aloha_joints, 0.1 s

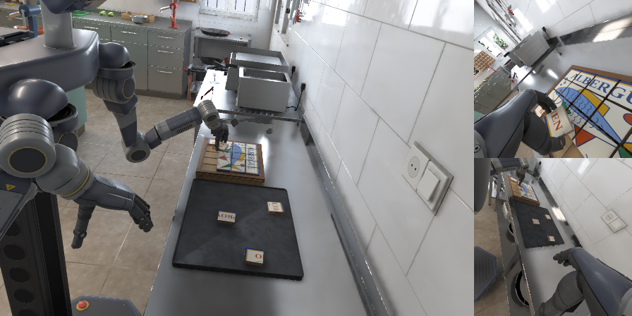R joints 102 61 -37 127 112 -114 -17, 243 -318 274, 0 0 -100, 74 67 0, 96, tips 15 -12 123, 21 106 124, 4 106 125, -13 107 122, -28 104 102. L joints 72 29 -45 95 -11 -84 46, 419 553 69, 5 12 -99, -31 -94 -13, 51, tips 14 -13 124, 24 -79 125, 6 -79 126, -10 -42 56, -22 -42 51. Torso joints 591. Base. Camera 434 -831 715, 4 89 -45, 99 2 12
[1.254, 0.501, -0.790, 1.664, -0.190, -1.463, 0.801, 0.53, 0.014, -0.013, 0.124, 0.024, -0.079, 0.125, 0.006, -0.079, 0.126, -0.010, -0.042, 0.056, -0.022, -0.042, 0.051, 1.776, 1.058, -0.647, 2.212, 1.955, -1.992, -0.293, 1.00, 0.015, -0.012, 0.123, 0.021, 0.106, 0.124, 0.004, 0.106, 0.125, -0.013, 0.107, 0.122, -0.028, 0.104, 0.102, 0.591, 0.000, 0.000, 0.000]

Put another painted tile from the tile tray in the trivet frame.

[1.255, 0.547, -0.774, 1.563, -0.264, -1.489, 0.941, 0.38, 0.015, -0.028, 0.122, 0.023, -0.071, 0.125, 0.006, -0.073, 0.124, -0.010, -0.042, 0.056, -0.021, -0.042, 0.051, 1.776, 1.061, -0.645, 2.211, 1.958, -1.992, -0.291, 1.00, 0.015, -0.012, 0.123, 0.021, 0.106, 0.124, 0.004, 0.106, 0.125, -0.013, 0.107, 0.122, -0.028, 0.104, 0.102, 0.591, 0.000, 0.000, 0.000]
